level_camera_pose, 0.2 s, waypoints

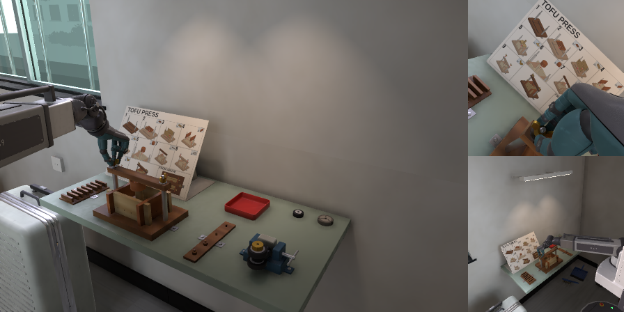R -385 426 1037, -1 100 0, 41 1 91, 8, tips 14 35 122, 24 59 122, 6 57 122, -8 28 64, -17 31 57. Base. Camera 597, 1 36 93, 100 -2 0
R404607509499600500541501591008t500500500i500500500m500500500r500500500l500500500 B500500500

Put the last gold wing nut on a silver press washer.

R404607509499600499573501568000t503510497i499493498m500496499r500500499l501500500
